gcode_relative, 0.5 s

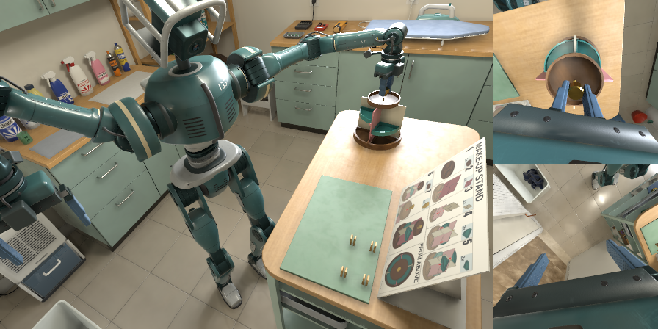R 321 -467 1273, 0 0 -100, 0 100 0, 110. L 300 650 1079, 0 0 -100, 2 100 0, 26. Base. Camera 822 -325 1667, -65 39 -65, 61 78 -14

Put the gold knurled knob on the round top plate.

T2 G91 G1 X0.2 Y-2.1 Z-11.4 A0.0 B0.0 C0.0 S0.4
